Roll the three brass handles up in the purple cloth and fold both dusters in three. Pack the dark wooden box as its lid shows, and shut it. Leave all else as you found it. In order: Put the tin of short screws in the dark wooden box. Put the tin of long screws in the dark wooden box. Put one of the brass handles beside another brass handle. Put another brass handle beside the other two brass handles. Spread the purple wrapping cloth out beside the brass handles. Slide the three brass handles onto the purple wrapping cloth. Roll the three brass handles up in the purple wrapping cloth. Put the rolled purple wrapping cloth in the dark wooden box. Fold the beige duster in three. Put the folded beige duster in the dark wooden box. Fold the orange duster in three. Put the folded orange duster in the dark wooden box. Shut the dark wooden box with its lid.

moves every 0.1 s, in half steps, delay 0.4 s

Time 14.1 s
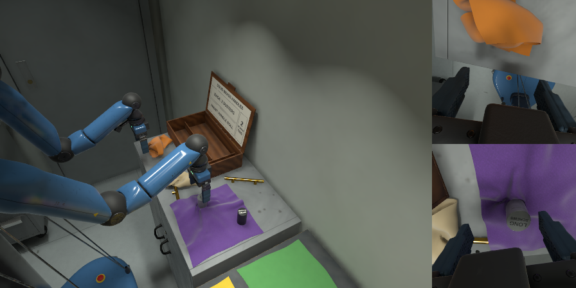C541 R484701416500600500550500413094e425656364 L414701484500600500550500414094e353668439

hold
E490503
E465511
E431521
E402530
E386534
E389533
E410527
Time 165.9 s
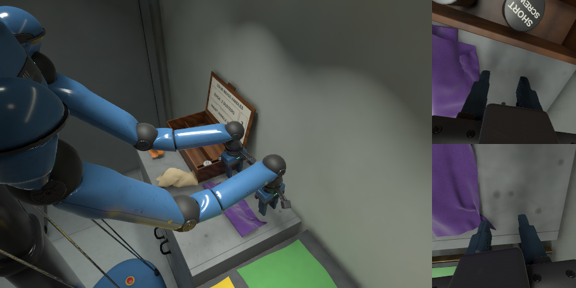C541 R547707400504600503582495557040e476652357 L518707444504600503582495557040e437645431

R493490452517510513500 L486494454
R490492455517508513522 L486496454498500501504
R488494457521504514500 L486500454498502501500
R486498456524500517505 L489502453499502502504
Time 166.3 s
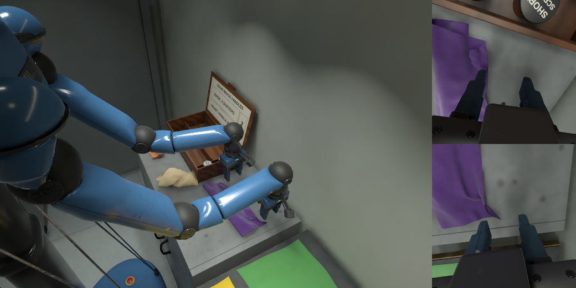C541 R548704391498599514586495551055e476655349 L516706438503600502582496557064e434648427

R482498455523500519500 L489504445499502504500
R478500454523498519504 L488506440497502503504
R474502455523498519500 L489510436498504501500
R473502459522498519500 L491510439
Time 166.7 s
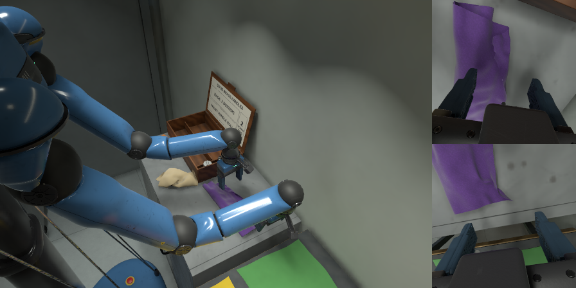C541 R545703381488595529589497546089e476657341 L513705428502600501583497556078e432651423

R482500476513498512500 L492506462499502502500
hold
R500500500500500500500
hold
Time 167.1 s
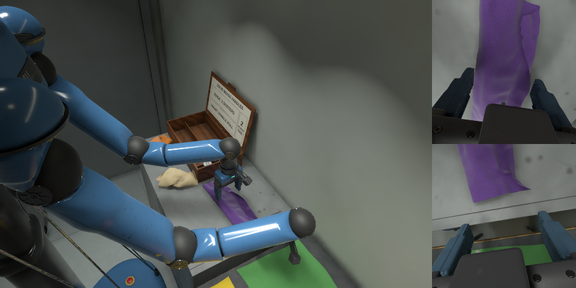C541 R540703371474585545588502547093e476658333 L511707414501600500584499554082e430652417

hold
hold
hold
L501498498
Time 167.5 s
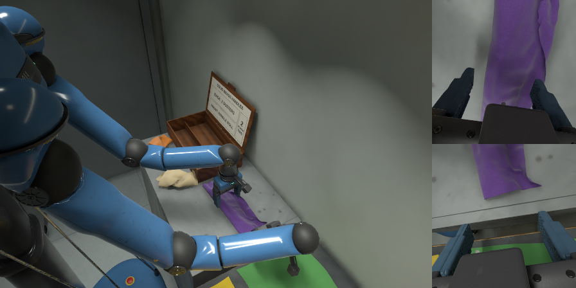C541 R539703369472582549588502547093e476658332 L510707412500600500584500554082e430652417

R498500499
hold
hold
hold
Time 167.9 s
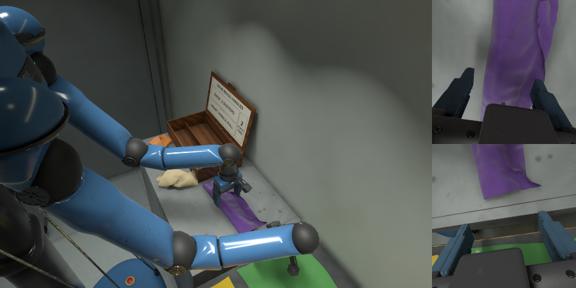C541 R539703369472583549588502547093e476658333 L510707411500600500584500554082e431651417

L498518499
L498536499
L498538499
L498532499
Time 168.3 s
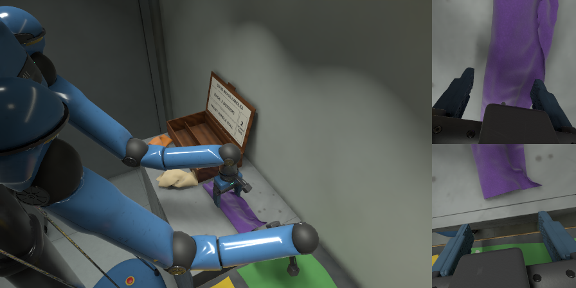C541 R538703369472583549588502547093e476658332 L510707411500600500584500554082e431651417

L498524499
L500516500
L500508500
hold
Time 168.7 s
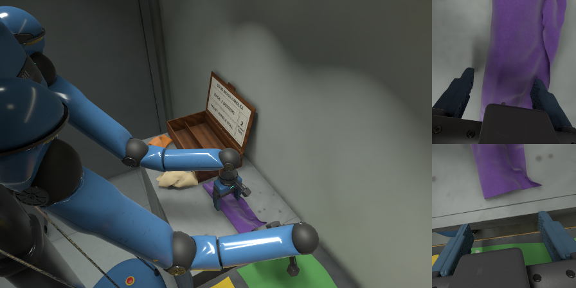C541 R538703369472583549588502547093e476658332 L510714411500600500584500554082e431651417

hold
L500498500500500500487
hold
hold
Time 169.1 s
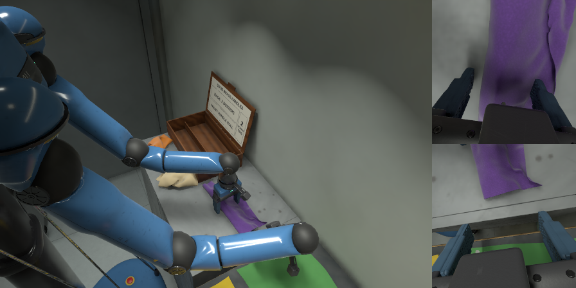C541 R538703369472583549588502547093e476658332 L510717411500600500584500554082e431651417

hold
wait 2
L500500500500500500487
hold
hold
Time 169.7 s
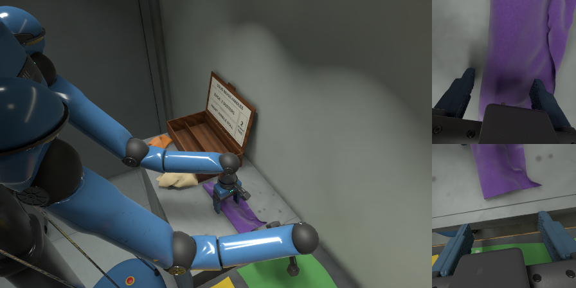C541 R538703369472583549588502547093e476658332 L510717411500600500584500554069e431651417

hold
L498498499501500498490
L498498499501500498490
L498500499500500500497
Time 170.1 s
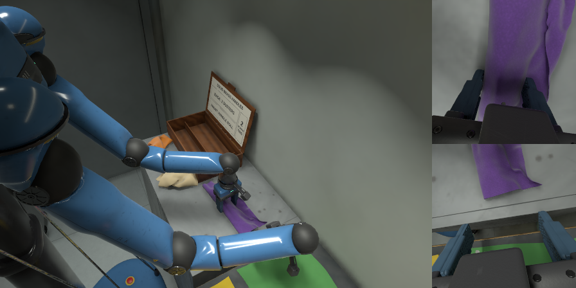C541 R538703369472583549588502547093e476658332 L510717411500600500584500554056e431651417

hold
hold
L500500500500500500490
L500500500500500500490
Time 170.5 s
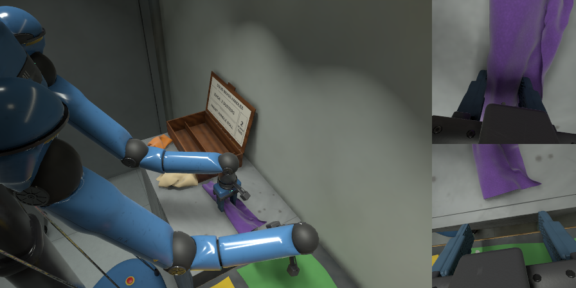C541 R538703369472583549588502547093e476658332 L510717411500600500584500554045e430652417

L500502500500500500490
hold
L500500500500500500490
hold
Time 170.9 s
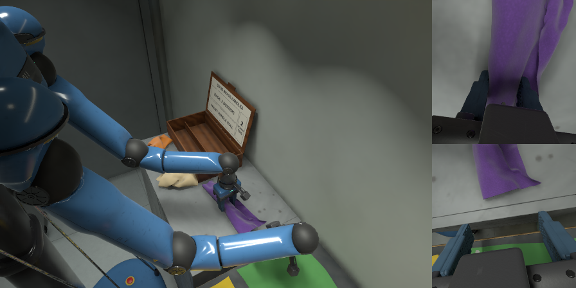C541 R538703369472583549588502547093e476658332 L510717411500600500584500554041e430652417

hold
hold
hold
hold
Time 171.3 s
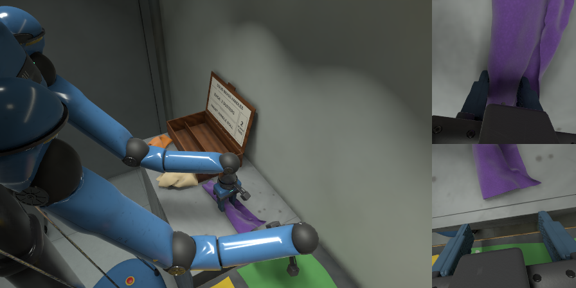C541 R538703369472583549588502547093e476658332 L510717411499600500584501554041e431651417

L500492500
L500484500
L498480499
L494478498
L491480495500500500490
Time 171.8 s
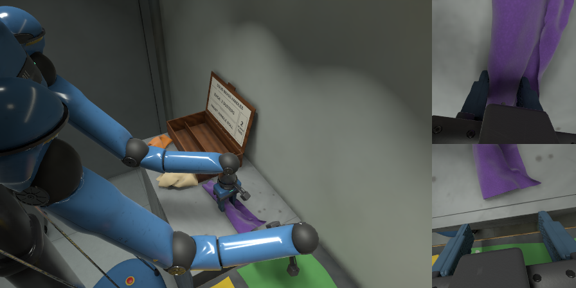C541 R538703369472583549588502547093e476658332 L510717411500600500584500554040e430652417

L490476493500500500490
L488476492500500500490
L486474492
L480472490499500502473
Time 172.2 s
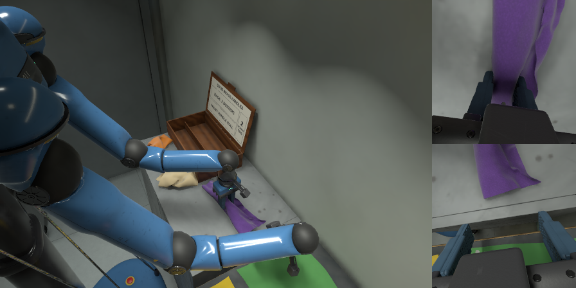C541 R538703369472583549588502547093e476658332 L509713411500600500584500554031e429653417

L480472490
L505506504501500498500
hold
L505508504
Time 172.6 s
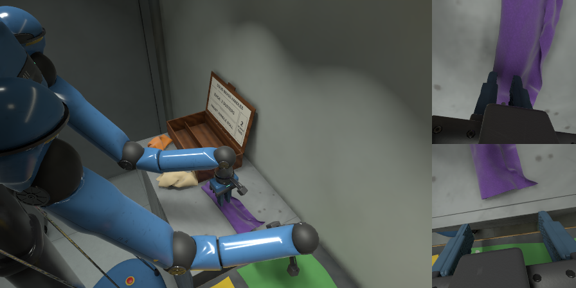C541 R538703369472583549588502547093e476658332 L506707409500600500584500554007e426655416

hold
hold
L502498501500500500517
L504500501500500500535
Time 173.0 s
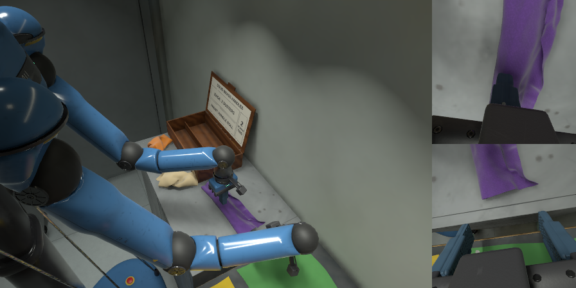C541 R538703369472583549588502547093e476658332 L506708409501600500584499554000e426655416

L505500504
L505500504500500500540
L505500504500500500540
L503502503500500500540
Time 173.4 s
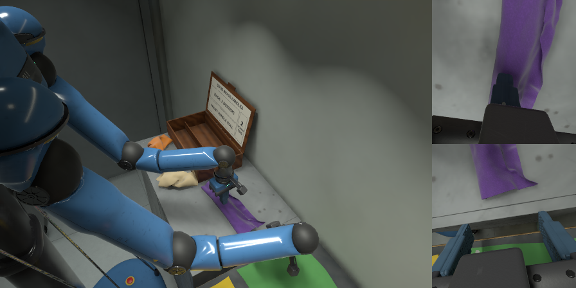C541 R538703369472583549588502547093e476658332 L507708409501600500584499554000e427654416

L502502501500500500540
L502502501500500500528
L502506501
L500512500
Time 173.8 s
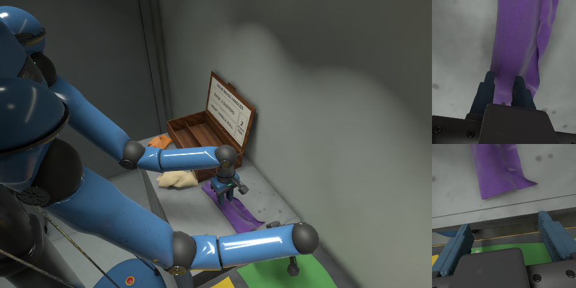C541 R538703369472583549588502547093e476658332 L508708410501600500584499554042e428653416

L500522500
L500530500
L500534500
L500534500
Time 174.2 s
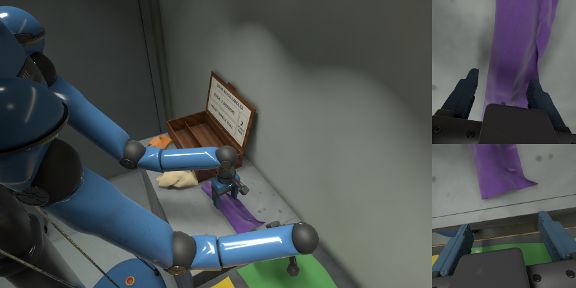C541 R538703369472583549588502547093e476658332 L508710410501600500584499554070e428653416

L500522500
hold
hold
hold
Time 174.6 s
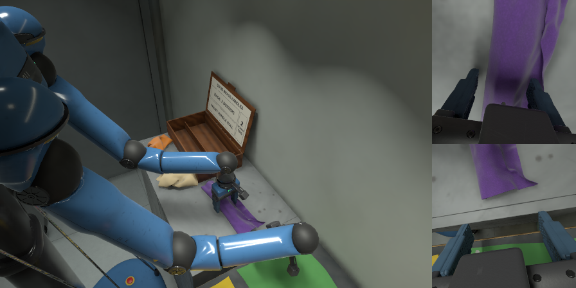C541 R538703369472583549588502547093e476658332 L508717410501600500584500554070e429653416

hold
L500502500
L500506500
L500506500
L499506502500500500490
hold
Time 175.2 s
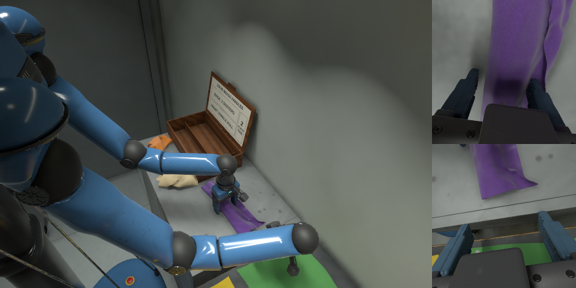C541 R538703369472583549588502547093e476658332 L509718410501600500584499554070e429653416

hold
hold
L500506500499500502490
hold
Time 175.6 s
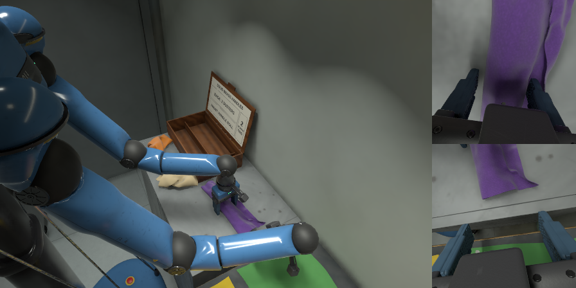C541 R538703369472583549588502547093e476658332 L509719410501600500584499554069e429653416

L498506501499500502490
L499508502
L499508502499500502490
L499506502498500501490
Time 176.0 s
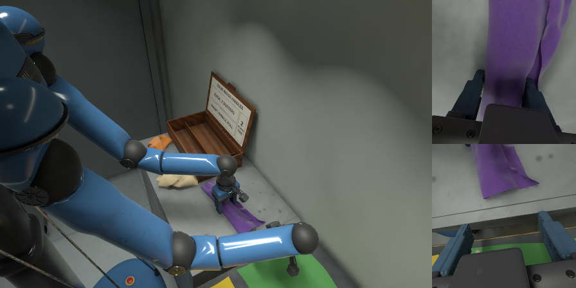C541 R538703369472583549588502547093e476658332 L509719411501600500584499554050e429652416

L499506502498500501490
L499508502499500502490
L500508500500500500490
hold
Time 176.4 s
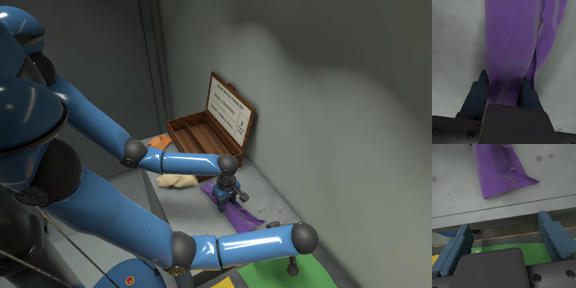C541 R538703369472583549588502547093e476658332 L509719411501600500584499554042e430652417

hold
L498508501499500502500
hold
hold
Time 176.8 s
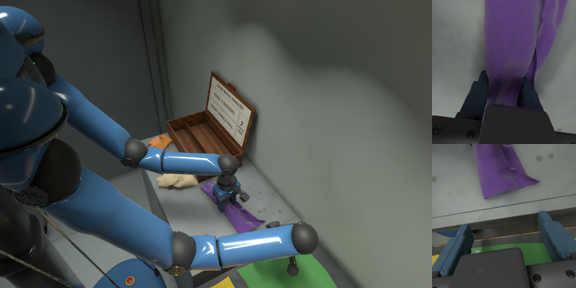C541 R538703369472583549588502547093e476658332 L510719411501600500584499554042e430652417

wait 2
L498502501
L498496501
L500492500
L500486500
L500482500
L498480499
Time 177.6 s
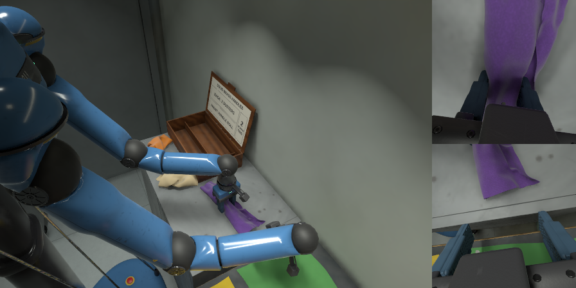C541 R538703369472583549588502547093e476658332 L509719411501600500584499554042e429652417

L498480499
L499482498
hold
hold
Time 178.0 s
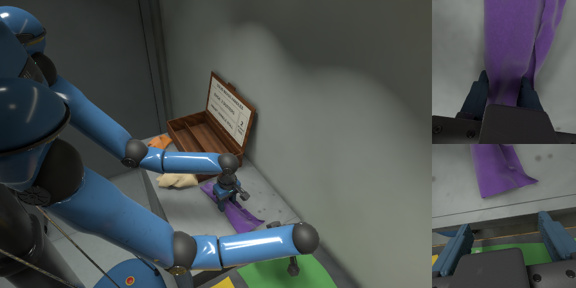C541 R539703369471583549588502547093e476658332 L509717411500600500584500554041e429653417

L500490500
hold
hold
hold
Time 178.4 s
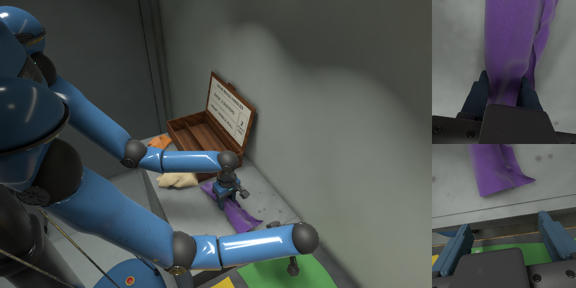C541 R539703369472583549588502547093e476658332 L509715411500600500584500554040e429653417

hold
hold
hold
hold
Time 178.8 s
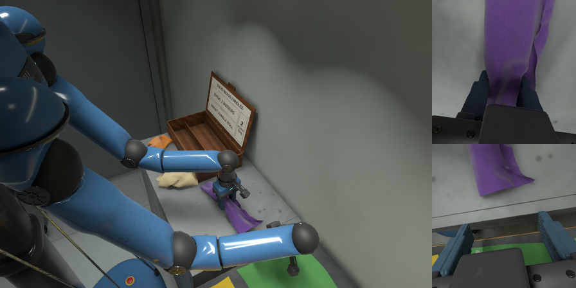C541 R539703369472583549588502547093e476658332 L509714411501600500584500554040e429653417

hold
hold
hold
hold
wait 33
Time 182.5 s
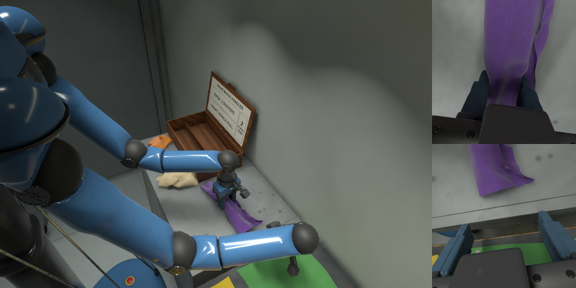C541 R539703369472583549588502547093e476658332 L509714411501600500584500554040e429653417

hold
L496486499
L494480498
L493478496
L493478496
L493476496
L493478496
L493478496
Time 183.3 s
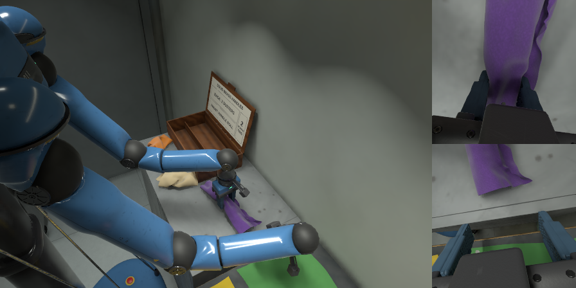C541 R539703369471583549588502547093e476658332 L509712411501600500584500554040e428653417

L493478496
L493478496
L493480496
L496484499
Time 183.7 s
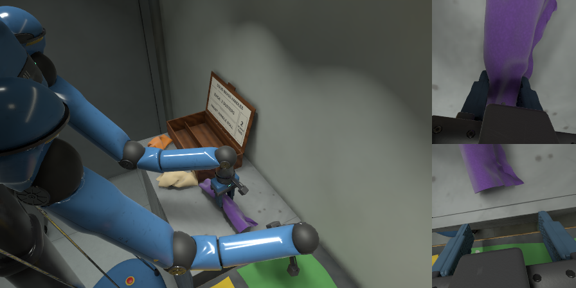C541 R539703369472583549588502547093e476658332 L507708410501600500584499554040e427654416

L498490499
hold
hold
hold
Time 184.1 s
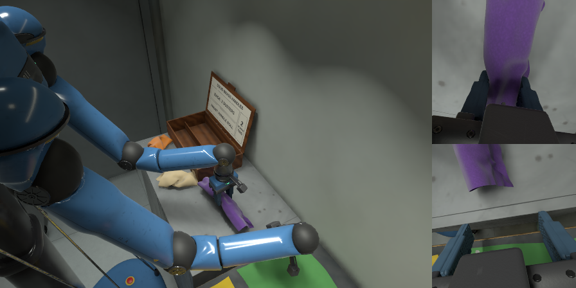C541 R538703369472583549588502547093e476658332 L506705409501600500584500554040e427654416

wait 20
R498492499 L498490499
R498478499e500482500 L498476499e502482501
R498464499e500464500 L498458499e502464501
R498454499e500456500 L498448499e502456501
R498452499e500458500 L498448499e502458501
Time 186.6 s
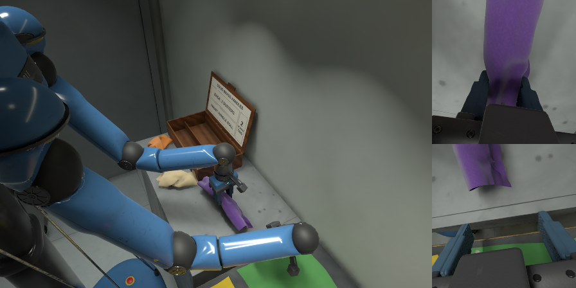C541 R539703369471583549588502547093e476658332 L506704409501600500584500554040e427654416

R498456499e500460500 L498452499e502458501
R500468500e500460500 L498464499e500460500
R500486500e500476500 L498482499e500476500
hold
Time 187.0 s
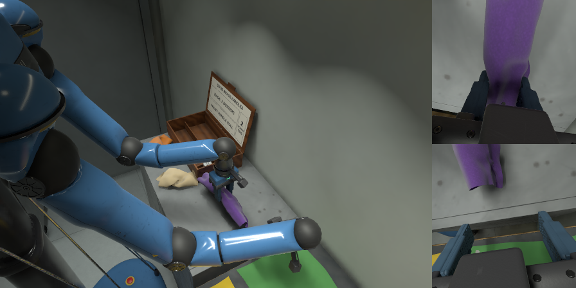C541 R538695369471583549588503547093e476649332 L506696409501600500584500554040e427646416

L500496500
hold
hold
hold
